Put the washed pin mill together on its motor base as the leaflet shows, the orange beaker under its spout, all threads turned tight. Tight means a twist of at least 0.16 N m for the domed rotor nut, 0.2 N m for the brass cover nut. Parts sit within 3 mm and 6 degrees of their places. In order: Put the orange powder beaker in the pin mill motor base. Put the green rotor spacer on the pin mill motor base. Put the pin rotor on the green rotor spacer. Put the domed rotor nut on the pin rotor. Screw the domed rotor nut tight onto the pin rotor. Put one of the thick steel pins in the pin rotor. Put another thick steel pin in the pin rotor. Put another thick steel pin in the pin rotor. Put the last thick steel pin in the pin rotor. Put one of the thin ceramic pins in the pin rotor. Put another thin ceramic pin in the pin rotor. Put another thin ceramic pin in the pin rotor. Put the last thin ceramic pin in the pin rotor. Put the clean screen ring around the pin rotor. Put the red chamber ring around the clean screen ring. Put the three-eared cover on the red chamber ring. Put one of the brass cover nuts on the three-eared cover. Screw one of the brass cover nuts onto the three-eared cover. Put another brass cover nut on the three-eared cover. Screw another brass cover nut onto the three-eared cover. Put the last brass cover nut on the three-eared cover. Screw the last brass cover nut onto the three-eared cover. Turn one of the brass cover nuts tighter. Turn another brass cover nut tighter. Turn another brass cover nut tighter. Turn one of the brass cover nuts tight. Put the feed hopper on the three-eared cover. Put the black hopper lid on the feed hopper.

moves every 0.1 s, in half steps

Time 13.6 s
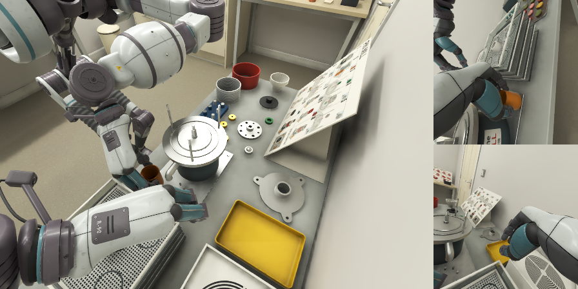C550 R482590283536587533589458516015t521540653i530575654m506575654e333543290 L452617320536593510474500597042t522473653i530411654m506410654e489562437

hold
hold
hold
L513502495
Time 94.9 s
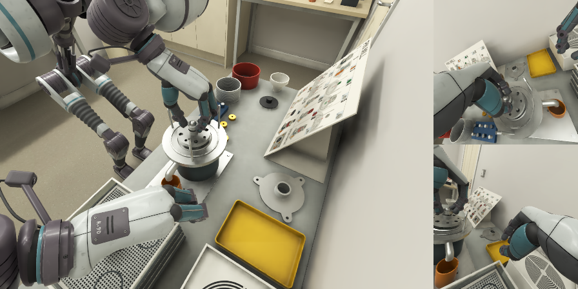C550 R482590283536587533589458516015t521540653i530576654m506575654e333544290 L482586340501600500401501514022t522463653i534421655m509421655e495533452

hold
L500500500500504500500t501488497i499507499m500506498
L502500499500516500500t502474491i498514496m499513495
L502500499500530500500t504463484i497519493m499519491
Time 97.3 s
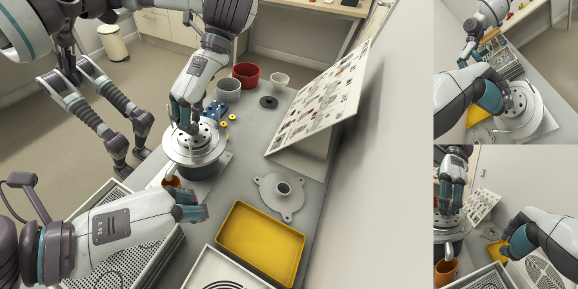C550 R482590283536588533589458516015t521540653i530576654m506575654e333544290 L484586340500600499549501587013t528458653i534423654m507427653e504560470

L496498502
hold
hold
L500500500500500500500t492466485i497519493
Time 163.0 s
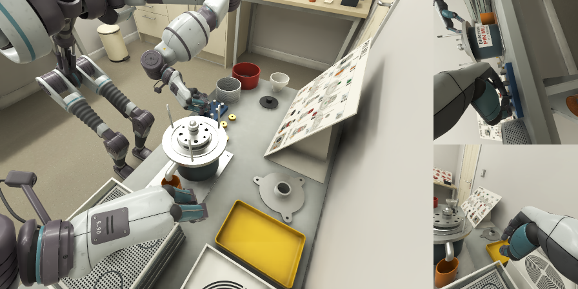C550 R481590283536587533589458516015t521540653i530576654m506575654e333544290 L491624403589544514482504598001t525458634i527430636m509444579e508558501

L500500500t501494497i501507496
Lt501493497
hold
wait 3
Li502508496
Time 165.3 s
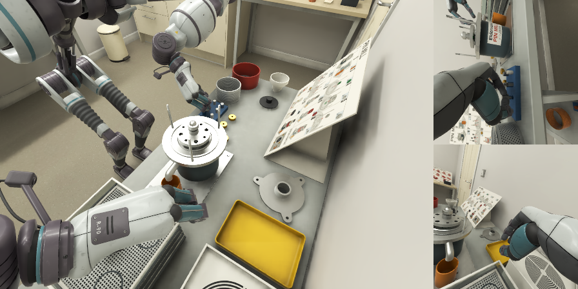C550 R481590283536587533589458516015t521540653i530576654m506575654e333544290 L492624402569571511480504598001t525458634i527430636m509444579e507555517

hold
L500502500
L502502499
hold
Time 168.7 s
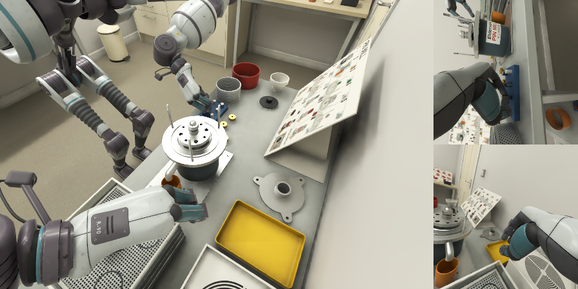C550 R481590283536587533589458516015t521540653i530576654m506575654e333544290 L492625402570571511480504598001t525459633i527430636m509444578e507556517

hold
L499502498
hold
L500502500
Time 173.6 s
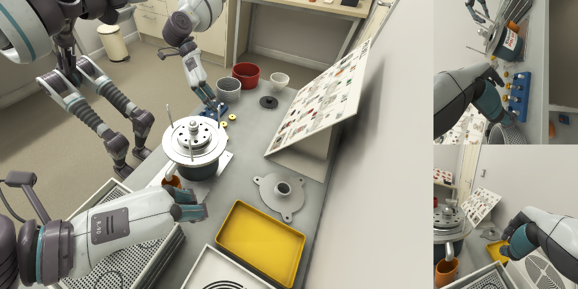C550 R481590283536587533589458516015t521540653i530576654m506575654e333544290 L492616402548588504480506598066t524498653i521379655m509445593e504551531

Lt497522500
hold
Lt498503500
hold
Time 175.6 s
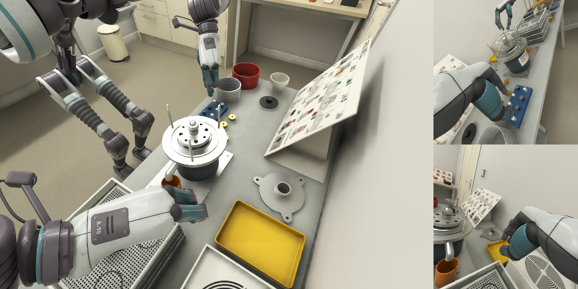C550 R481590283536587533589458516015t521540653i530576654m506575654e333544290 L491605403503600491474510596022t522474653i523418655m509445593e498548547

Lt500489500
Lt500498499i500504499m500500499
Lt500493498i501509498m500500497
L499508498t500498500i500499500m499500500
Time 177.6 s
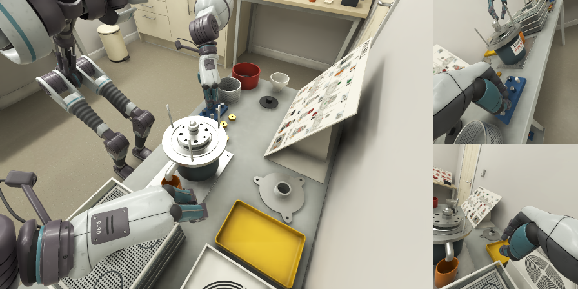C550 R481590283536587533589458516015t521540653i530576654m506575654e333544290 L491622403503600491473509596000t521456653i524426654m508445591e499556546

L500496500t502487496i502513496m500500496
L500484500m500500496
L498470496m500500496
L497458488t500495498i500504499m500500496
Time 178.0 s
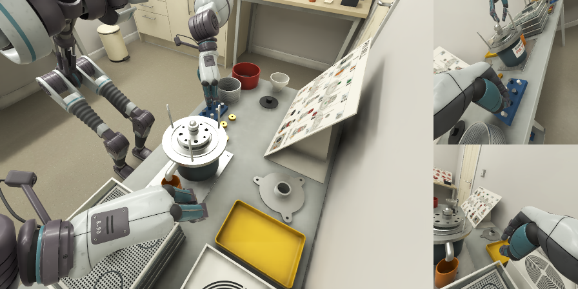C550 R481590283536587533589458516015t521540653i530576654m506575654e333544290 L490619402503600491473510596000t523449651i525433653m508445587e499555546

L494446470t500495498i501504499m500500496e510468467
L490436450500498500500t499506502i499494502m500500507e517462447
L490454456500496500500t499502502i499497502m500500509e514472457
L494482481t499500502i499499502
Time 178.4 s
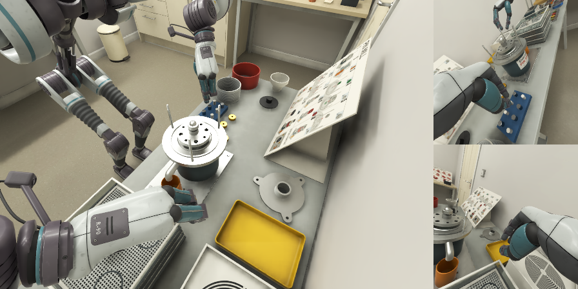C550 R481590283536587533589458516015t521540653i530576654m506575654e333544290 L488608394503600491472509596000t521452653i524429655m508446592e502549538

Lt500497501i500503501
Lt500496500i501505500
Lt500495498i501506498
Lt501489497i502511497m500500496
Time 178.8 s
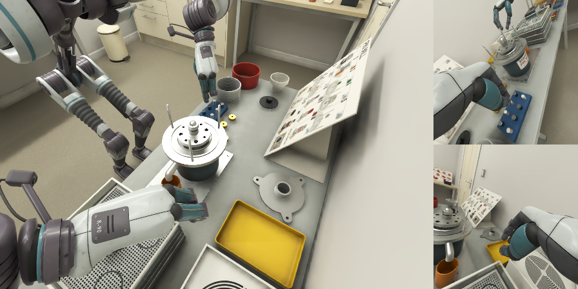C550 R482590284536587533589458516015t521540653i530576654m506575654e333544290 L489608394503600491472510595000t521449653i525433655m508445593e502549537

Lt501491497i501509497
L500494500t500496499i500504499m500500496
L500482500m500500496
L503480512t500499499i500501499m500500498
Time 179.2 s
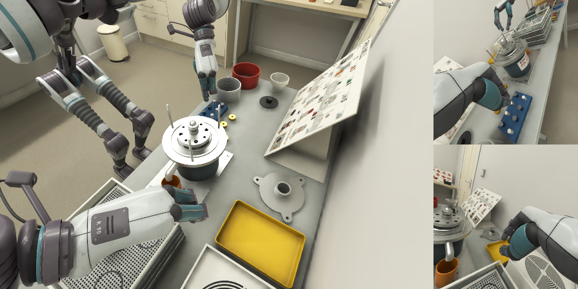C550 R482590283536587533589458516015t521540653i530576654m506575654e333544290 L489606394503600491472510595000t521449653i525433655m508445587e502548537

L507484527500502500500t500507500i499494500m500501502
L509494537500504500500t500514500i498486500m500501505
L509504537t500515500i498486500m500500505
L507508527
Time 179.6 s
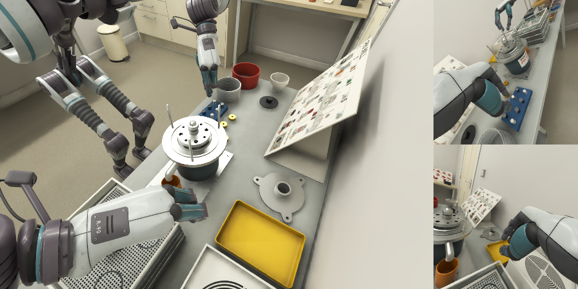C550 R481590284536587533589458516015t521540653i530576654m506575654e333544290 L490605401503600491473510596007t521461653i523421655m508446591e499548545

hold
hold
hold
L500504500
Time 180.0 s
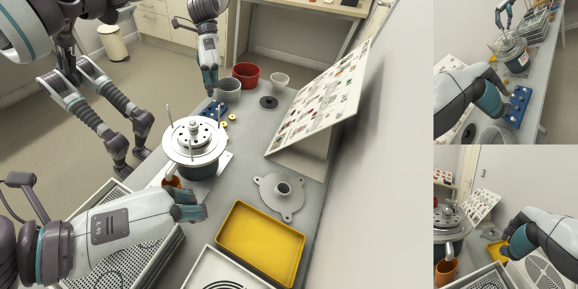C550 R481590283536587533589458516015t521540653i530576654m506575654e333544290 L491605402503600491473510596013t521465653i523418655m508446593e499549546

L501520502e500502500
L499538503
L498552501500498500500
L498560501
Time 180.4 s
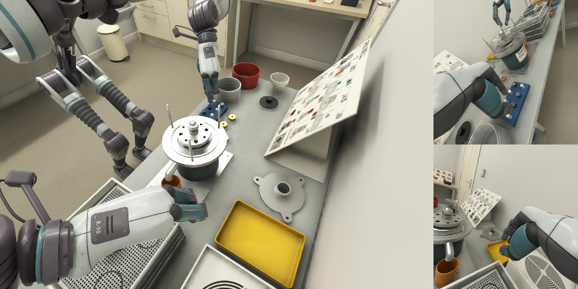C550 R481590283536587533589458516015t521540653i530576654m506575654e333544290 L490614403503600491473509596013t521466653i523418655m508446593e499551546

L500554500500498500500
L500542500e502514495
L500530500
L498520501t500499500i500502500
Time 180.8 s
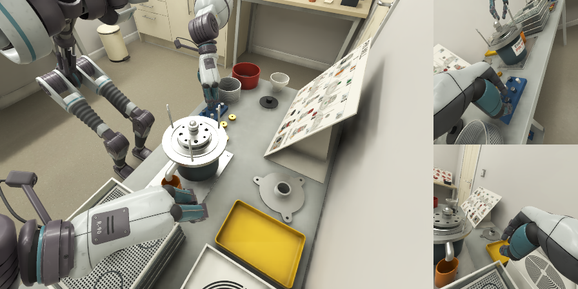C550 R481590283536587533589458516015t521540653i530576654m506575654e333544290 L491622403503600491472509596013t521466653i523418655m508446593e499555546

L500510500500502500500t501495500i501505500
L500504500500504500500i501505500
Lt500496500i501505500
Lt500497500i501505500
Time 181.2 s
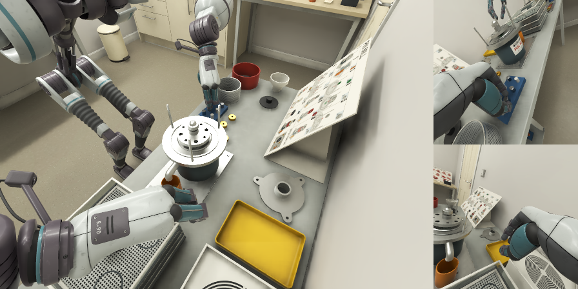C550 R481590283536587533589458516015t521540653i530576654m506575654e333544290 L490623403503600491474509596005t522461653i524424655m508446593e499556546

Lt499497500i500505500
Lt500496500i500505500
Lt500496500i500501500
Lt501498499i501505498
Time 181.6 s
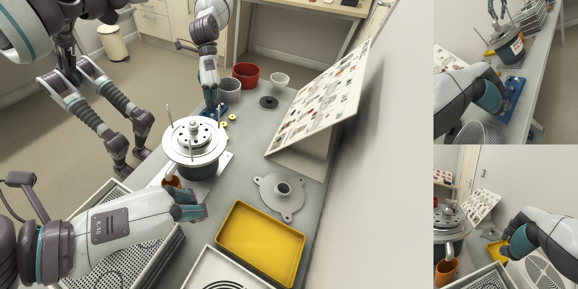C550 R481590283536587533589458516015t521540653i530576654m506575654e333544290 L490623403503600491474509596001t521458653i524426656m508446593e499556546

Lt501493498i502510497m500500497
Lt501488496i502515495m500501496
Lt501487496m500500496
Lt501486496i502514495m500500496
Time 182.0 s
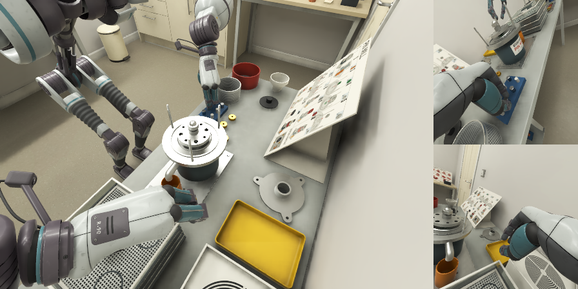C550 R481590283536587533589458516015t521540653i530576654m506575654e333544290 L490623402503600491474509596000t521458653i524429655m508446588e499556546

Lm500500496
Lm500500496
Lt502487496m500500496
L500498500
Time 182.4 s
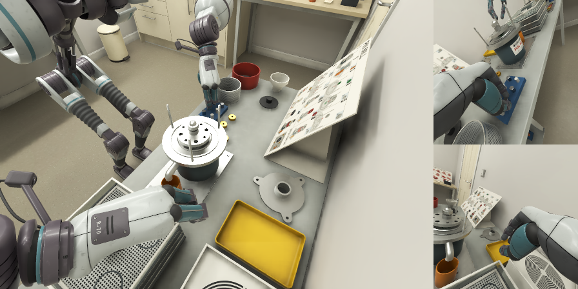C550 R481590283536587533589458516015t521540653i530576654m506575654e333544290 L490623403503600491474509596000t521458653i524429655m508446583e499556546

L500492500m500500496
L500486500
L500482500
L500482500m500499498
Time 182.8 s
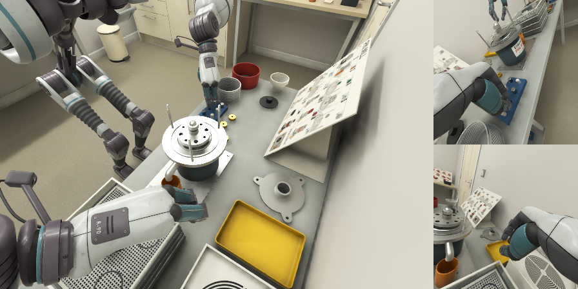C550 R482590283536587533589458516015t521540653i530576654m506575654e333544290 L490620403503600491474509596000t521458653i524429655m509445580e499555546

L500482500
L500484500
L500490500
hold
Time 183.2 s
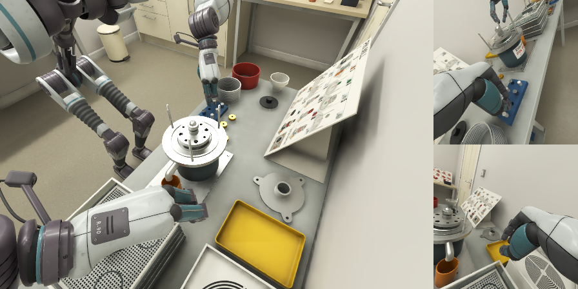C550 R481590283536587533589458516015t521540653i530576654m506575654e333544290 L490617403503600491474509596000t521457653i524429655m509444578e499554546

hold
L500488500
L499472498
L496454486e504474483
L491444469e510464467
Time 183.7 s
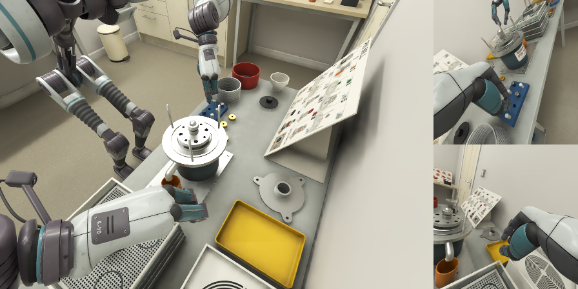C550 R482590284536587533589458516015t521540653i530576654m506575654e333544290 L490612402502600491474509596000t521458653i524429655m509444578e499551545

L487434445500498500500
L484432426500494500500
L479430415502492499500
Re499500498 L478430414500492500500e519454403
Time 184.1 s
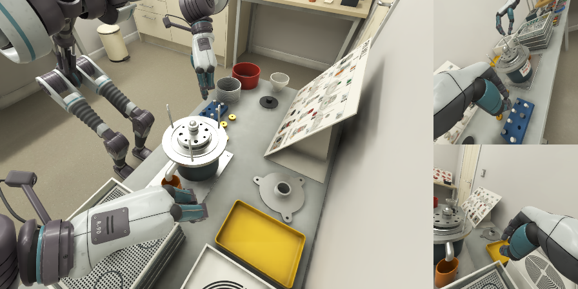C550 R481590283536588533589458516015t521540653i530576654m506575654e333544290 L487600390503600491471509595000t521457653i524429655m509444578e504544530

L478430412500494500500e513450403
L478432414499494498500e508454405
L477436410499494498500e503458399
L478444407499492498500e497458397
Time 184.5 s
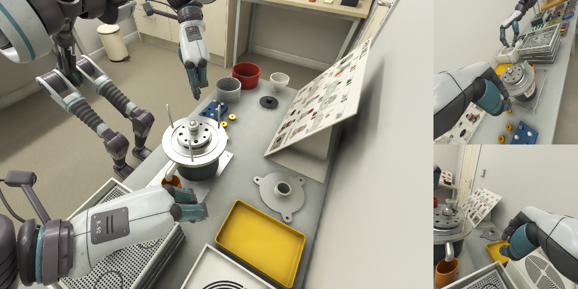C550 R482590284536587533589458516015t521540653i530576654m506575654e333544290 L482584369503600492466509594000t521457653i524429655m509444578e505534509

L476454402500492500500e493464392
L474464398497494499500e490472394
L472494403497494499500e489490396
L476516412499494498500e489502407
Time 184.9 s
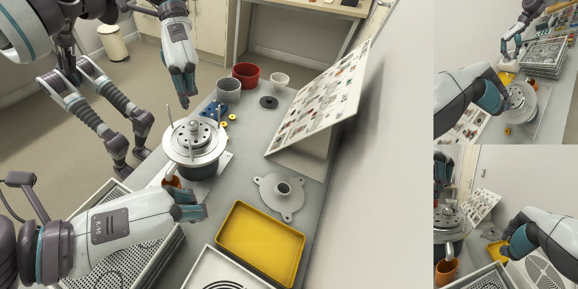C550 R481590283536587533589458516015t521540653i530576654m506575654e333544290 L477577348504600492461509592000t521457653i524429655m509444578e503528486

L481534434e491512428
L488540457e495514458
L495536483
L498526496t503486496
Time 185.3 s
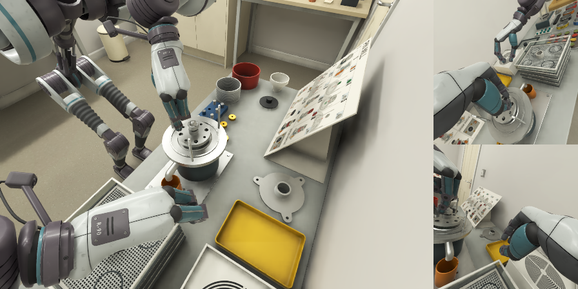C550 R481590283536587533589458516015t521540653i530576654m506575654e333544290 L474583338504600493460508591000t521457653i524429655m509444578e502530475

L501514502498500501500
hold
hold
hold
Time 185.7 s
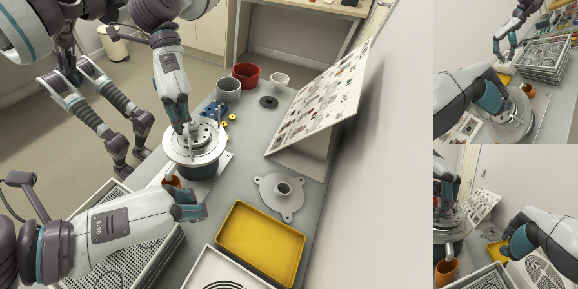C550 R481590283536587533589458516015t521540653i530576654m506575654e333544290 L474586338504600492460509591000t521457653i524429655m509444578e502532475

hold
L499500498
L501502497503500501500
L501506497
L501506497
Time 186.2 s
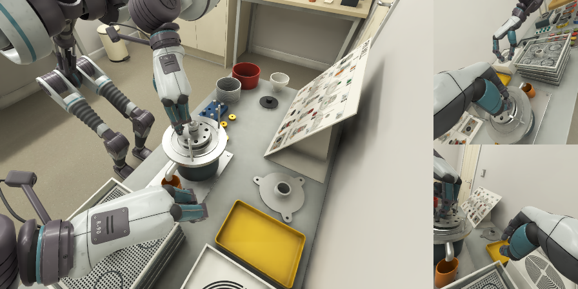C550 R481590283536587533589458516015t521540653i530576654m506575654e333544290 L474586338503600493460508591000t521457653i524429655m509444578e502532474

L500508500
L500506500
L500508500
L500508500
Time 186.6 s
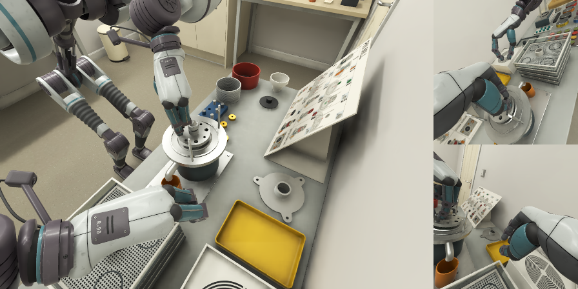C550 R482590283536587533589458516015t521540653i530576654m506575654e333544290 L474588338503600493460508591000t521457653i524429655m509444578e502533474

L500510500
L500510500
L500508500
L500500500
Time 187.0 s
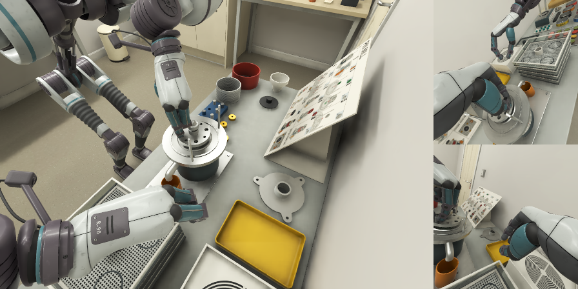C550 R481590283536587533589458516015t521540653i530576654m506575654e333544290 L474589338504600493460508591000t521457653i524429655m509444578e503534474

hold
hold
hold
hold
